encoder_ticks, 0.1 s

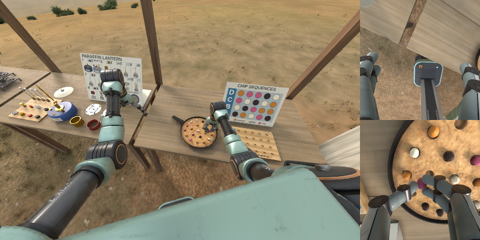R joints 20 12 75 12 -95 -69, 527 -331 71, 0 0 -100, 41 91 0, 5, tips 0 -11 145, 12 11 147, -12 10 146. L joints 48 -10 65 -8 -114 95, 628 151 267, 0 0 -100, 0 -100 0, 126, tips 0 75 145, 12 -74 147, -12 -74 147. Torso joints 859. Base. Camera 128 -18 793, 59 -14 -79, -23 -97 0
2279,2190,2901,2183,965,1261,5,0,-11,145,12,11,147,-12,10,146,2599,1930,2791,1962,751,3126,126,0,75,145,12,-74,147,-12,-74,147,859,0,0,2048

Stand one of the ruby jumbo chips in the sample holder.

2254,2267,2936,2258,949,1253,0,0,-2,142,12,4,144,-12,4,144,2599,1930,2792,1962,751,3126,126,0,75,145,12,-74,147,-12,-74,147,859,0,0,2048
